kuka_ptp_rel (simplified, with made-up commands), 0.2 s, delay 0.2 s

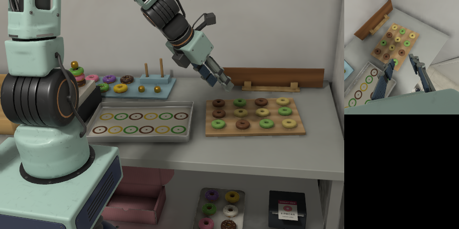R joints -1 12 -30 134 -67 3 -106, 445 -255 191, 43 -38 -82, -59 -81 7, 52. Torso joints 385. Camera -559 -437 664, 83 27 -49, 26 -96 -8

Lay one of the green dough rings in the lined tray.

PTP_REL {A1 14.95, A2 3.97, A3 15.83, A4 -3.02, A5 1.97, A6 0.69, A7 -7.46}
